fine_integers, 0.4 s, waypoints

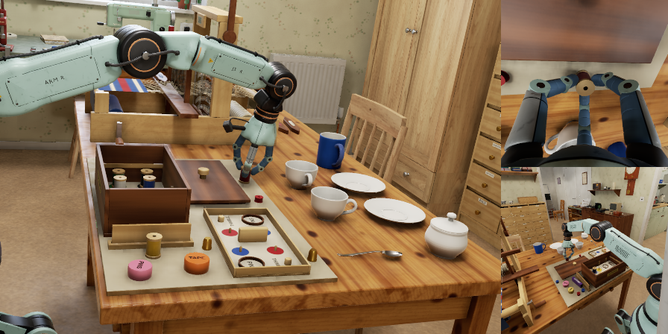R 636 39 47, -10 22 -97, 57 81 12, 23, tips 0 -19 146, 17 10 145, -17 9 146. Base. Camera -51 -1200 524, 47 83 -31, 88 -45 12
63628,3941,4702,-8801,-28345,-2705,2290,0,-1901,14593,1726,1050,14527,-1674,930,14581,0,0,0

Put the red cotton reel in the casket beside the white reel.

63535,3903,5800,-8800,-28344,-2707,812,0,-366,13839,-47,-59,13549,216,-78,13484,-11,1,0
